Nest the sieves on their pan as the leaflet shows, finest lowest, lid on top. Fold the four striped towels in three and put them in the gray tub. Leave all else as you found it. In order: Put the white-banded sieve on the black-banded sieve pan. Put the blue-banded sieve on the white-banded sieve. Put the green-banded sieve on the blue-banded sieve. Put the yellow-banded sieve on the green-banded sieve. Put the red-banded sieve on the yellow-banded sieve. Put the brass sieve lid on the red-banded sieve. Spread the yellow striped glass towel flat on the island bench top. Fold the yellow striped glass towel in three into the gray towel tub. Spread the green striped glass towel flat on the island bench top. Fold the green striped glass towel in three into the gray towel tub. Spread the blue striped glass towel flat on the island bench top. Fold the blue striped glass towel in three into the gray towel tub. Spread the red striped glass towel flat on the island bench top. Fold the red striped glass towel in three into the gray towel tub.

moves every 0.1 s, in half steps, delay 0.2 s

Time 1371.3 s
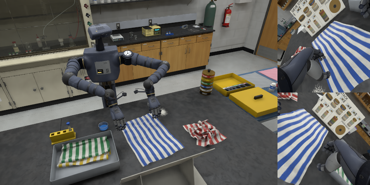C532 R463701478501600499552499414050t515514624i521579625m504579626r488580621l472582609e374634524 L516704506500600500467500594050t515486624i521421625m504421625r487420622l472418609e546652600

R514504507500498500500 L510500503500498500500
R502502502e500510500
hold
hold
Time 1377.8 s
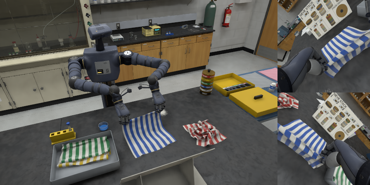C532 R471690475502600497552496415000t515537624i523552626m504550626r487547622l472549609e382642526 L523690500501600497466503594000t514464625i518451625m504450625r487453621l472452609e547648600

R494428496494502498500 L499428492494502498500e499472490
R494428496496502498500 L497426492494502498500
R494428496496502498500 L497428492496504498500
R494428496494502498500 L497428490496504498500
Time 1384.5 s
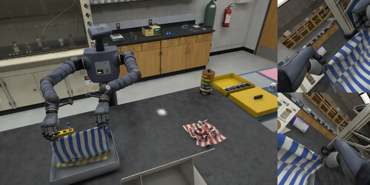C532 R384668417509589456519455413000t514537624i523552626m504551626r487547622l472549609e331641527 L439666435499589455503545589000t514464625i518450625m505450625r487453621l472452609e487642544

R508540475488500497500 L510540477488500501500
R508540475488500497500 L510540475488500501500
R508540477490500497500 L510540475488500499500e480518499
R508538477490500497500 L508538477490500499500
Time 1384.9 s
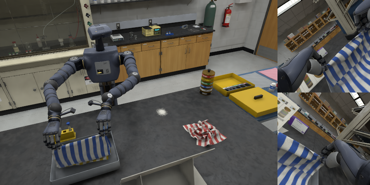C532 R386677411512585448518447417000t514537624i523552626m504551627r487547622l472549609e336647526 L441675429498585447503553585000t514464625i518450625m505450625r487453621l472452609e485649545

R508536479490500499500 L507534480490500501500
R505526484492502499500 L505528486492500501500
R505516490494502500500 L505518490
R502506496496500500500 L502506496498500500500
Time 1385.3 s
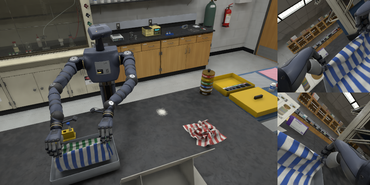C532 R388685406513581443518441421000t514537624i523552626m504551627r487547622l472549609e344653525 L442683424497581441503559581000t514464625i518450625m505450625r487453621l472452609e480653544

hold
R498498500
hold
hold
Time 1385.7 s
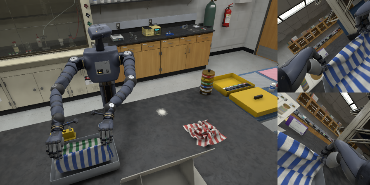C532 R388686405513579441517439422000t514538624i523552626m504551627r487547622l472549609e347655525 L443685423497580440503560580000t514464625i518450625m505450625r487453621l472452609e477655545

hold
hold
L502498500
hold
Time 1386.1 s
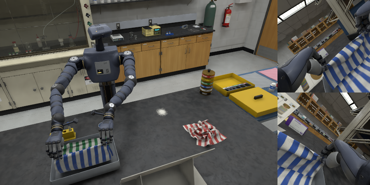C532 R388686405513580441517439422000t514538624i523552626m504551627r487547622l472549609e347655525 L443685423497580440503560580000t514464625i518450625m505450625r487453621l472452609e477655545

hold
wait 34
R500502504502500500500 L500504504
R497508508 L497508508502498500500
R495512514504500500500 L497516514504498500500
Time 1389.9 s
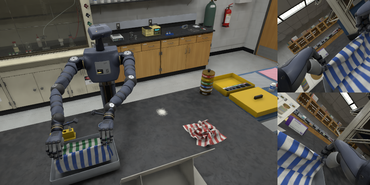C532 R388686405513580441517439422000t514538624i523552626m504551627r487547622l472549609e347655525 L443684423498580440503560580000t514464625i518450625m505450625r487453621l472452609e477655545

R495518520508500501500 L493520518506500498500
R492516525510500503500 L492520523508500499500
R492514529512500503500 L490514529510500499500
R490510531512500503500 L490510533512500501500
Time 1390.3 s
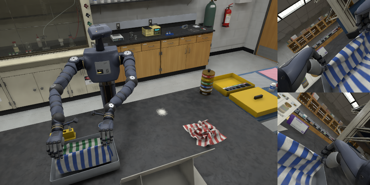C532 R388689408513582444517442420000t514538624i523552626m504551627r487547622l472549609e343656526 L442688425498582442502558582000t514464625i518450625m505450625r487453621l472452609e479656545

R490506531512500503500 L490508533512500501500
R490508533512500503500 L490508531512500499500
R490510531512500503500 L490510531512500499500
R490510529512500501500 L490510529512500499500
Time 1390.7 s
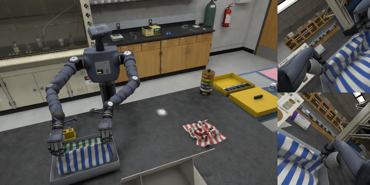C532 R386692414511586450518449416000t514537624i523552626m504551627r487547622l472549609e336655528 L440690431498586448502552585000t514464625i518450625m505450625r487453621l472452609e485657546

R490508527510500501500 L490510527510500501500e512494501
R492506521508500503500 L492506521508500501500
R495504514 L495504514506500500500
R500502506502498500500 L498502506
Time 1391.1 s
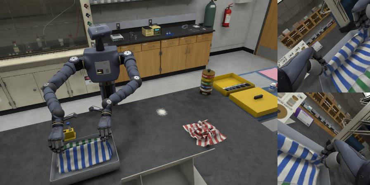C532 R383694421509590458519457412000t514537624i523552626m504551627r487547622l472549609e329654530 L437693439499590456502544590000t514464625i518450625m505450625r487453621l472452609e488657547

hold
hold
R500498500
hold
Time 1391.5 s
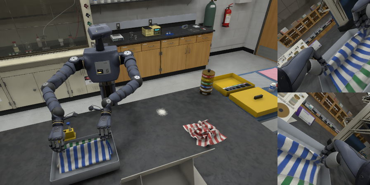C532 R383695423509591460520459411000t514537624i523552626m504551627r487547622l472549609e328654530 L437694441499591459502541591000t514464625i518450625m505450625r487453621l472452609e488657547

hold
hold
L498498502
hold
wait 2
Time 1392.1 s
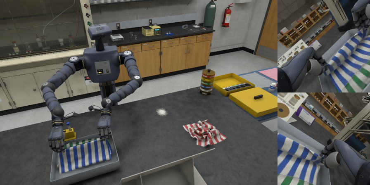C532 R383695423509591460520459411000t514537624i523552626m504551627r487547622l472549609e328654530 L437694441499591459502541591000t514464625i518450625m505450625r487453621l472452609e488657547

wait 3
R498502502502500500500 L500504502502500498500
R498506506506500502500 L500508506506500498500
R495510510510502503500 L497512510510502501500
R495514514512502503500 L497516512512502499500
R495516516514500503500 L497520514514500499500
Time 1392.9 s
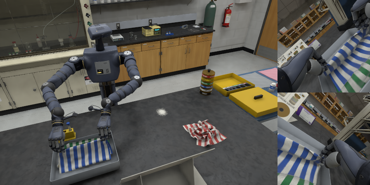C532 R382695424508592462520461410000t514537624i523552626m504551627r487547622l472549609e328654530 L437695442499592461502539592000t514464625i518450625m505450625r487453621l472452609e488657547

R495518514514500503500 L497522516516500499500
R495522514514500503500 L497524514514500499500
R495526514514500503500 L497524512514500499500
R495524512512500503500 L495524512514500501500
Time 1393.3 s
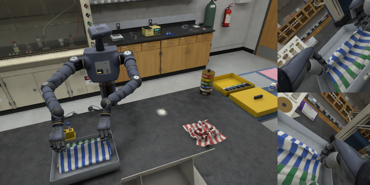C532 R381699427506596471520470407000t514537624i523552626m504551627r487547622l472549609e328653530 L436699445499596471503529596000t514464625i518450625m505450625r487453621l472452609e487657547

R497522510512500503500 L495522510510500501500
R497516508508500503500 L497516508508500499500
R500510504504500502500 L500510506
R500504502504500500500 L500504502502500500500
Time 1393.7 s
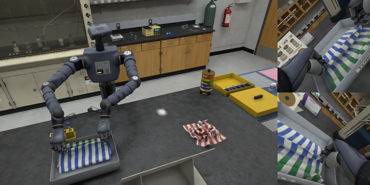C532 R380705430504598481521480404000t514537624i523552626m504551626r487547622l472549609e329653530 L435705448499598480503520598000t514464625i518450625m505450625r487453621l472452609e485658546

R500500502502500500500
hold
R498500500
hold
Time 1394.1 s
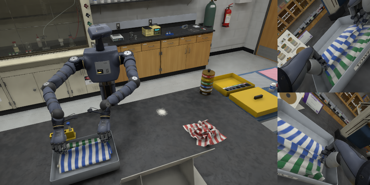C532 R380706431504598483521483404000t514537624i523552626m504551626r487547622l472549609e330653529 L435706448500598482503518598000t514464625i518450625m505450625r487453621l472452609e484658546

Rt503521492i497489495m501492496r500501500 Lt504476491i501512495m500505497r500499501l500499500
Rt502511496i498497498m500500498r499507501l499506501 Lt503486495i502503498m500498499r500493501l499495500
Rt502497500i499510500m500512500r499516501l499516501 Lt502502499i503490500m499488500r500486501l498485501
Rt502488501i500515500m500516500r500519500l499519500 Lt501512500i502485500m500484500r500482501l500480500
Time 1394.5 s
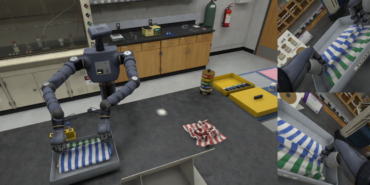C532 R380706431504598483521483404000t514537624i522552626m504551626r487547622l472549609e330653529 L434706448500598482503518598000t514463625i518450625m504450625r487453621l472451609e484658546

Rt501485501i500515500m500515499l501513499 Lt500515501i501482500m500484500r501488499
Rt500489501i500509500m500508499r501508499l501506499 Li501488500m500491500r500491499
Rt500496500i500503500l501504499 Lt500504500i501496500m500497500r500495499l501496500
Li500501500
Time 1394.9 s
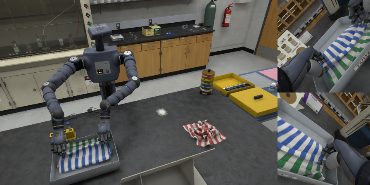C532 R380706431504598483521483404022t515529624i521566626m504566626r487565622l471567610e330653529 L435706448500598482503518598022t515471624i521435626m504434625r487436622l471433610e484658546

hold
hold
R500490500 L500490502
R500478502 L500480502
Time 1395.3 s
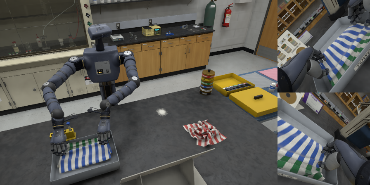C532 R380706431504598483521483404029t515525624i521569626m504569625r488568622l472571609e330653529 L435706448500598482503518598029t515475624i521431626m504431625r487431621l472429610e484658546

R500462504 L500462504502500500500
R500448506502500500500 L500448506504500500500
R499438508506498500500 L497438508506500500500e506460494
R497438512508500501500 L497438512506500500500
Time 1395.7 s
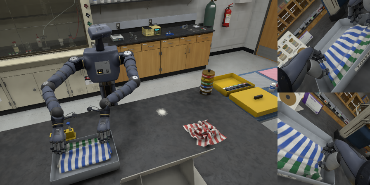C532 R380703431503598483521483404029t515525624i521569626m504569625r488569622l472571609e328651530 L434703449500598482503518598029t515475624i521432626m504431625r487431621l472429610e485656546

R495440514508500503500 L497440514506500498500
R495444512506500502500 L495446514508500499500
R497458510504500500500 L495458510506500500500
R500474506504500500500 L498474506504500500500
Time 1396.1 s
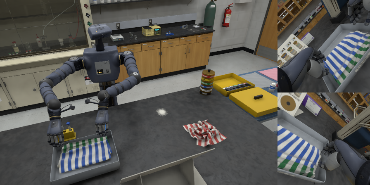C532 R379688433503599488521487403029t515525624i521569626m504569625r488569622l472571609e327645529 L434688451500599487503513599029t515475624i521432626m504431625r487431621l472429610e486648545

R500488502 L500488502
hold
L500500500
hold
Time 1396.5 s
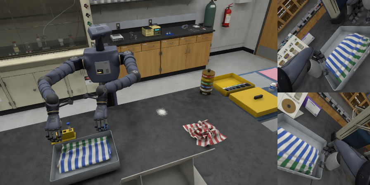C532 R379682435502599490521490403029t515525624i521569626m504569625r488569622l472571609e326641529 L433682453500600490503510599029t515475624i521432626m504431625r487431621l472429610e485645544

L502500502t500504500i500496500m500496500r500496500l500496500
L510500505t500505500i500494500m500494500r500494500l500494500
L523502508500498500500m500495500
L543502513502496500500
L563504521502496500500
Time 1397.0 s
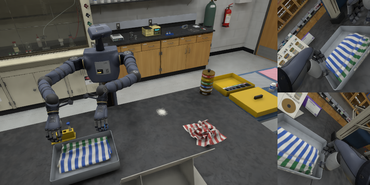C532 R379682435502599490521490403029t515525624i521569626m504569625r488569622l472571609e326642529 L434682453500600490503510599035t515478624i521428626m504428625r487428621l472426610e486645545

L578504526502494502500t500501500e572504525
L590504529502492502500
L592504531502494500500
L592506531504494500500
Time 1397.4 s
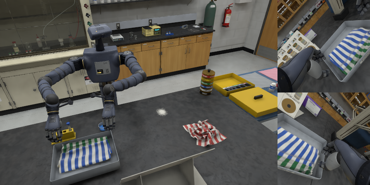C532 R379682435502599490521490403029t515525624i521569626m504569625r488569622l472571609e326642529 L447683457500600491500509600039t515480624i521426626m504426625r487425621l472423610e498646548

L592506529504492500500
L592504529502492500500e561498541
L590504531502494500500
L590504531502494500500
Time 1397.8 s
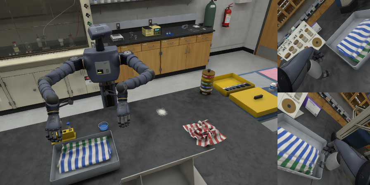C532 R379682435502599490521490403029t515525624i521569626m504569625r488569622l472571609e326642529 L468684464500600493494507600040t515480624i521426626m504426625r487425621l472423610e514648557

L592506531504492500500
L592506531504492500500
L592506529502494500500
L592506529502494500500e541494547
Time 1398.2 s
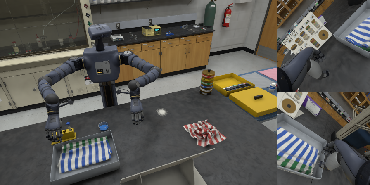C532 R379682435502599490521490403029t515525624i521569626m504569625r488569622l472571609e326641529 L488685470500600494488506599040t515480624i521426626m504426625r487425621l472423610e526649567

L590506531502492500500e537490545
L590506529502492500500
L590512529502492500500
L592516527502492500500
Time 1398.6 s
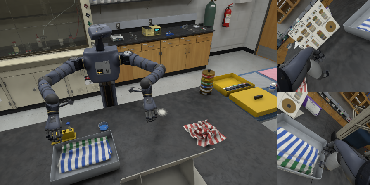C532 R379682435502599490521490403029t515525624i521569626m504569625r488569622l472571609e326642529 L508686477500600496483504598040t515480624i521426626m504426625r487425621l472423610e536648577

L590520525502492500500
L589526523502492500500
L589532521502492500500
L589534521502492500500
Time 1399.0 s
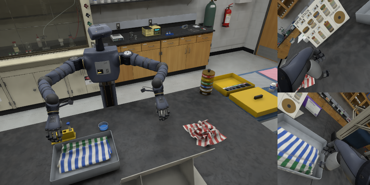C532 R379682435502599490521490403029t515525624i521569626m504569625r488569622l472571609e326642529 L529690483500600497477503597040t515480624i521426626m504426625r487425621l472423610e541649586

L587534518502492500500e509500521
L587538518502492500500
L587536518500494500500
L585536520500494500500
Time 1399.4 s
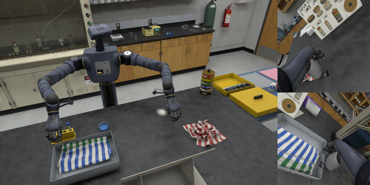C532 R379682435502599490521490403029t515525624i521569626m504569625r488569622l472571609e326642529 L548697487500600499471501596040t515480624i521426626m504426625r487425621l472423610e544650592

L577532518500492500500
L565530513502494498500
L545520509500496498500
L526512506500496500500
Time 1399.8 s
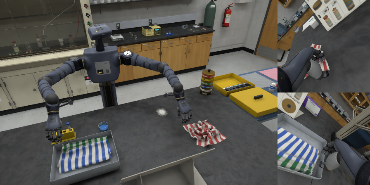C532 R379682435502599490521490403029t515525624i521569626m504569625r488569622l472571609e326642529 L567705491499600499466500594040t515480624i521426626m504426625r487425621l472423610e544652593

L514504503
L502500500
hold
hold
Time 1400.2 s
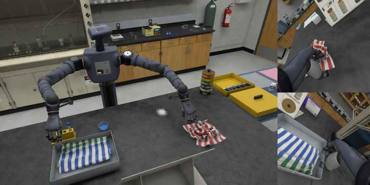C532 R379682435502599490521490403029t515525624i521569626m504569625r488569622l472571609e326642529 L574709492499600500464500593040t515480624i521426626m504426625r487425621l472423610e543654591

L502506502
L502512502
L502520500
L502528498
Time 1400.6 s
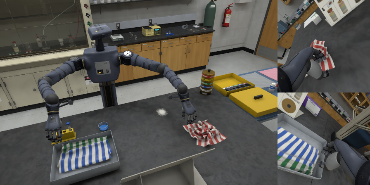C532 R379682435502599490521490403029t515525624i521569626m504569625r488569622l472571609e326642529 L574709493500600500464500593040t515480624i521426626m504426625r487425621l472423610e543654591

L504532494500500498500
L509530489
L510522479
L510516475
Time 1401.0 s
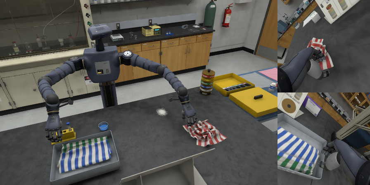C532 R379682435502599490521490403029t515525624i521569626m504569625r488569622l472571609e326642529 L575715492500600500464500593040t515480624i521426626m504426625r487425621l472423610e542656590

L507510480
L503508490
L502506498
hold
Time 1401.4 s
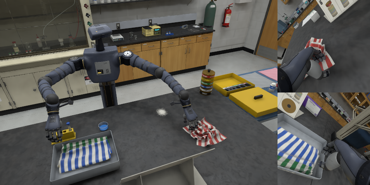C532 R379682435502599490521490403029t515525624i521569626m504569625r488569622l472571609e326642529 L577719488500600500464500593040t515480624i521426625m504426625r487425621l472423610e537658582

Li500498500
L500506500
Lt500496500i500503500m500504500r500504500l500503500
Lt500495500i500504500m500505500r500505500
Lt500495500l500503500
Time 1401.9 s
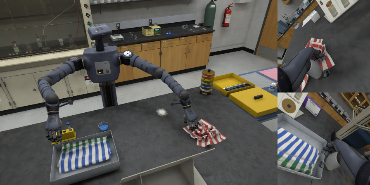C532 R379682435502599490521490403029t515525624i521569626m504569625r488569622l472571609e326642529 L577719487500600500464500593039t515480624i521427625m504426625r487425621l472423610e536658581

Lt500496500i500504500m500505500r500505500l500504500
Lt500496500i500504500m500505500r500505500
Lt500495500i500504500m500505500l500504500
Lt500495500i500504500m500505500r500505500l500505500
